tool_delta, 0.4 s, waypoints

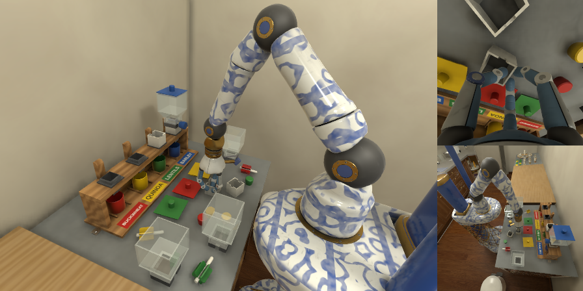R 13 565 643, 0 100 0, -36 0 -93, 12, tips 0 -13 146, 12 7 147, -12 7 146. Base. Camera 609, 4 51 86, 100 -7 0

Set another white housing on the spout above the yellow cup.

R500500504500500500491t500501500i498498500m506496500 B500500500
